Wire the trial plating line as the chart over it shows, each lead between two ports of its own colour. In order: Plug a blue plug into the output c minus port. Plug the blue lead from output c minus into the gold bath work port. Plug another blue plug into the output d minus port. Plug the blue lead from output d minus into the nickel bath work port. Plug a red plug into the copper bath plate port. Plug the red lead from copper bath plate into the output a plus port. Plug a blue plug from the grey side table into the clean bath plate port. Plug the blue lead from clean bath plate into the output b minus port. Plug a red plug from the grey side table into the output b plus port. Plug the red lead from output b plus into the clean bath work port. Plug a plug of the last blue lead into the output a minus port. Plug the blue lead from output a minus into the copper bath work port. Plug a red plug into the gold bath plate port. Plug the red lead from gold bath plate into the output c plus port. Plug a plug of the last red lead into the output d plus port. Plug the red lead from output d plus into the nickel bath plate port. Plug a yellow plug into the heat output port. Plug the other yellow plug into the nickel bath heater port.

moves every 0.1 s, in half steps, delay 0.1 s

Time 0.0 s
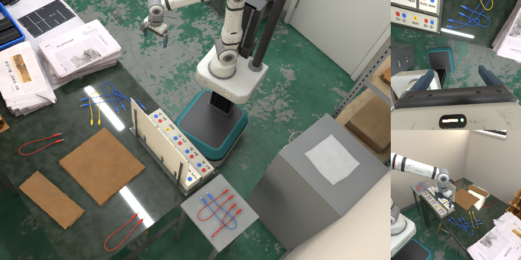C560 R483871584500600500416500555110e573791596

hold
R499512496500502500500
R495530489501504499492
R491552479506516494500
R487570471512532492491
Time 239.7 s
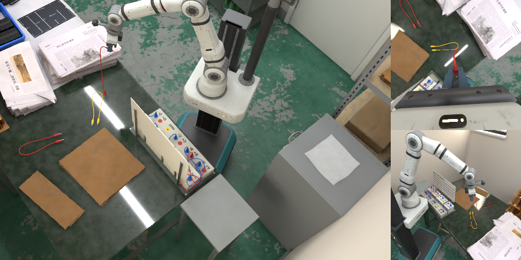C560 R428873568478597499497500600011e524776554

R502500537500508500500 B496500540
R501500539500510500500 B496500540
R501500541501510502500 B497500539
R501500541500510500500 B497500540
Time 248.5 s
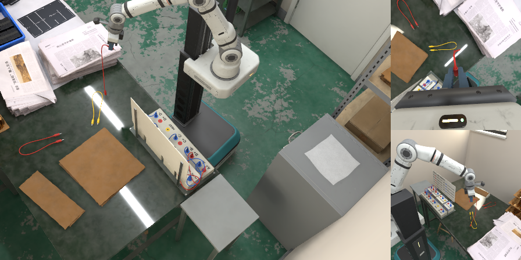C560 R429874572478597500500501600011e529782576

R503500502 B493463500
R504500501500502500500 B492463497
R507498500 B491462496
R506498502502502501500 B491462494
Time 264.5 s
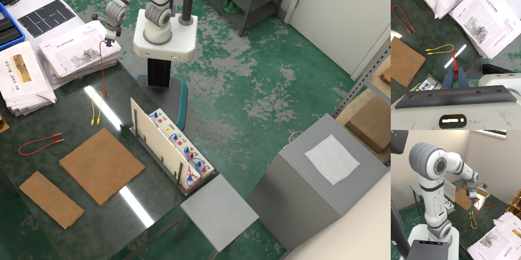C560 R426873576477597501503500600011e490769638

R519500486500492500500 B500471474
R516500489500492500500 B500471473
R515500487499494498500 B501471474
R517500486500494500500 B501471476
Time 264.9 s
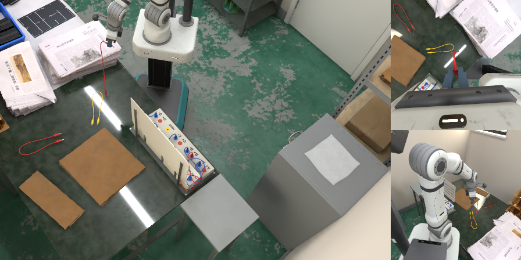C560 R426874576477597501503500600011e489769638

R518500485498492501500 B501471479
R521500486498492501500 B500471481
R519498489500492500500 B500471482
R517500487500494500500 B500471482
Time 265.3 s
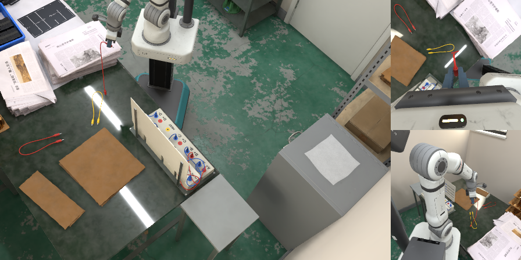C560 R427873575477597500502501600011e489769639

R515500488500494500500 B500471483
R513500490499494498500 B499471483
R512500493 B499471484
R510500494500496500500 B499471483
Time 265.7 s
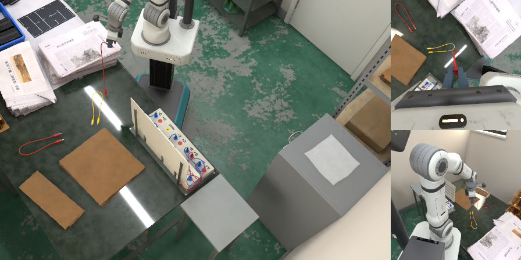C560 R428873574477597500501501600011e489769639

R510500492500496500500 B499471484
R509500492500496500500 B499471486
R510500493500496500500 B499471487
R508500494500496500500 B499471488
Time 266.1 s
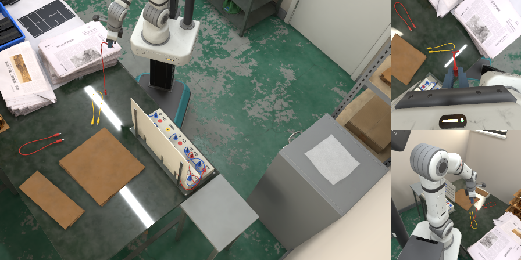C560 R427873574477597500501500600011e488769639

R508500494 B499471489
R508500494500498500500 B499471489
R506500495500496500500 B499471491
R506500495 B499471492
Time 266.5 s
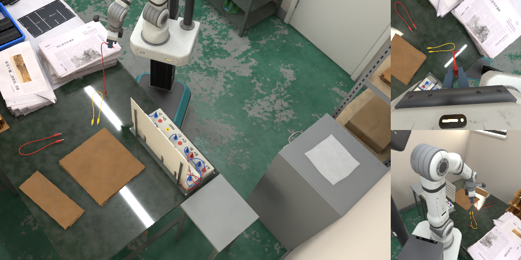C560 R428873574477597500501500600011e488769639

R505500497500498500500
R505500497 B499471496
R505500496500498500500
hold
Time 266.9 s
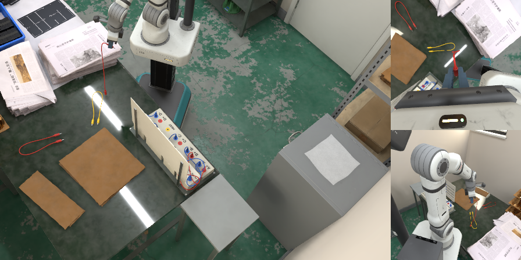C560 R428874574477597500501500600011e488769639

R503500496
R502498499
hold
hold
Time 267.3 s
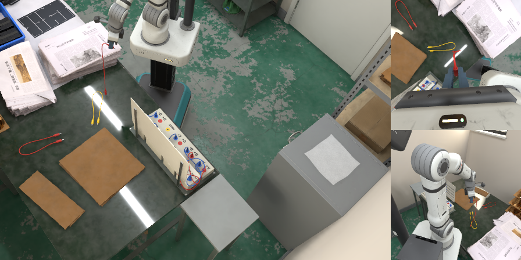C560 R429873573477597500500500600011e488769640

R500500500
hold
hold
B500500500
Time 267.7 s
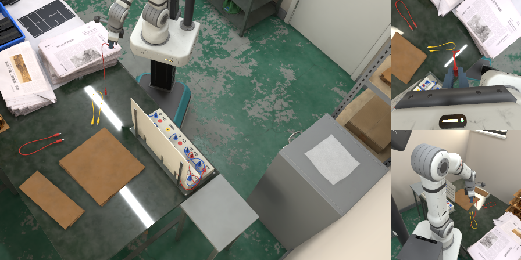C560 R429873573477597500500500600011e488769640

hold
hold
R500498500
Re506514508
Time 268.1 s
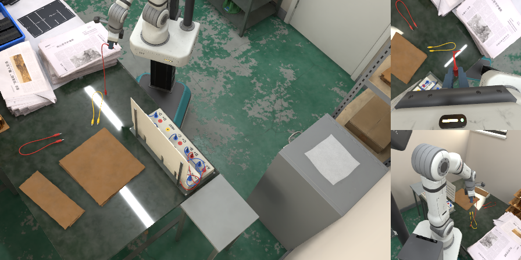C560 R428873573477597500500500600011e488769639

R500498500e508524512
Re511532514
Re511534514
Re511540514
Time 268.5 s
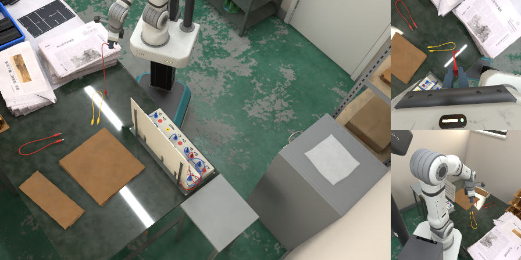C560 R429873573477597500500500600011e490775642

Re511542514
Re511544514
Re510546515
Re509548514
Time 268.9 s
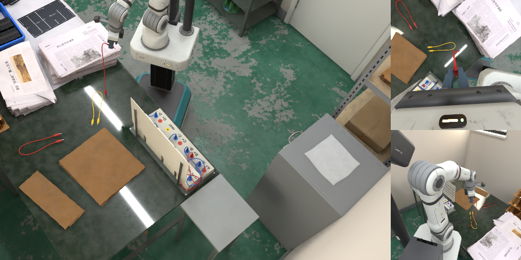C560 R429873573477597500500500600011e492784645

Re508548512
Re508548512
Re507544510
Re505538506
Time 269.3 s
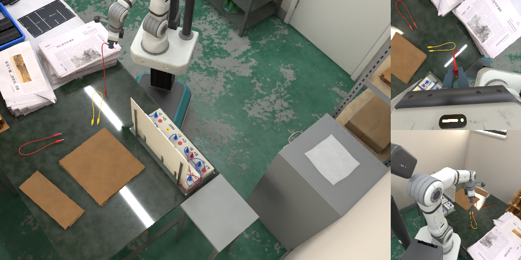C560 R429873573477597500500500600011e494794648

Re504532505
R500502500e502528504
Re502522504
hold
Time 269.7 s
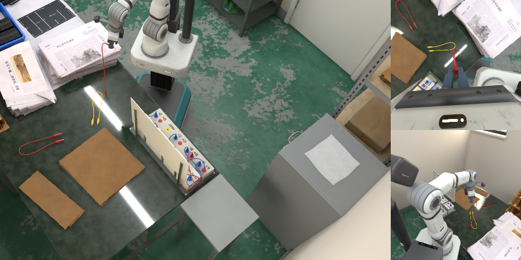C560 R429873573477597500500500600011e494800649

hold
hold
hold
R508504480
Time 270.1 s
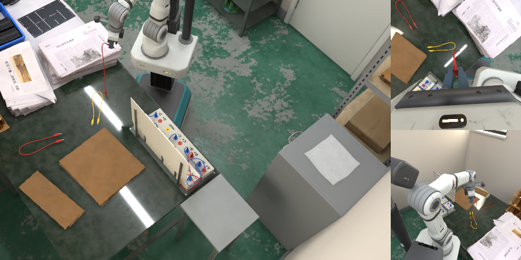C560 R429873573477597500500500600011e494800649

R520506459499498503500
R533512431500494509500
R548518415500490518500
R563528410499486525500
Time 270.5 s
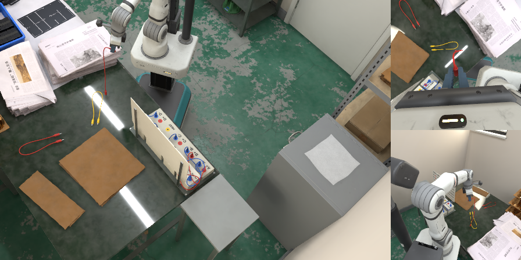C560 R434875563473596499498500600011e488799645

R574536415498484528500
R581542425496482529500
R585548432494482529500
R585558437494482529500
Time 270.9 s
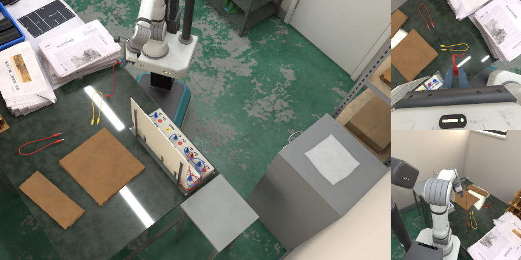C560 R449882547454589494486500599011e482798636

R585566441494482529500
R581572443492480530500
R576576446492480529500
R561580437492482529500
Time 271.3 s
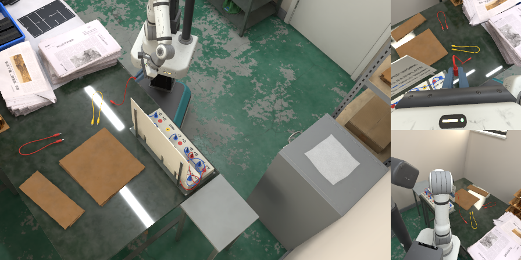C560 R466896535438576483474500597011e486798617

R542582426490482529500
R521584414490482529500
R506584411489482528500
R498586408486482527500
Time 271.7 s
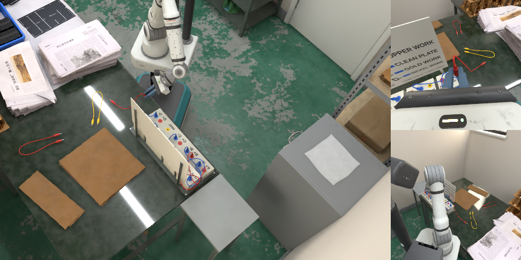C560 R474912520426561471463499593011e497807590

R498586412486480527500
R500592436489484523500
R501594462493488517500
R504582485495494509500
